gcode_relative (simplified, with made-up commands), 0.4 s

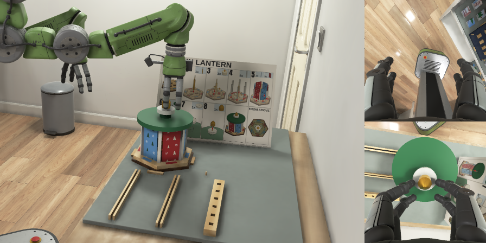R 495 -344 207, 0 0 -100, 50 86 0, 40, tips 18 -28 146, 18 28 146, -18 28 146, -18 -28 146. L 345 171 123, 0 0 -100, 20 -98 0, 126, tips 18 74 147, 18 -74 147, -18 -74 147, -18 74 147. Base. Camera -129 -1457 657, 48 80 -37, 87 -49 7

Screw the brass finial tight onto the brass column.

T1 G91 G1 X0.1 Y15.1 Z0.5 A0.0 B0.1 C50.3 S39.7
